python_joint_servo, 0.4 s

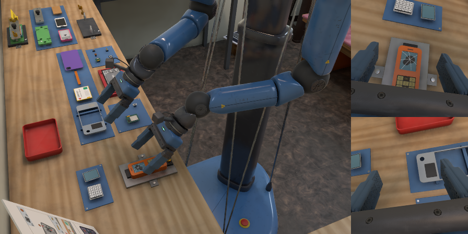R joints -2 -32 121 -31 -53 -134, 374 -300 115, 60 -40 -69, -55 -84 0, 94. L joints -47 -6 92 -17 -37 -157, 437 -105 69, 64 -42 -64, -55 -84 0, 94. Torso joints 775. Base. Camera 933 339 796, -63 -42 -66, -56 83 1
right.servo_j([-0.027, -0.550, 2.108, -0.545, -0.925, -2.342])
right.gripper.move(0.094)
left.servo_j([-0.814, -0.109, 1.600, -0.298, -0.650, -2.749])
left.gripper.move(0.094)
torso.move(0.775)
base.move(0.000, 0.000, 0.000)

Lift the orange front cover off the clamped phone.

right.servo_j([-0.027, -0.549, 2.108, -0.544, -0.927, -2.343])
left.servo_j([-0.832, -0.120, 1.524, -0.346, -0.580, -2.690])
left.gripper.move(0.058)
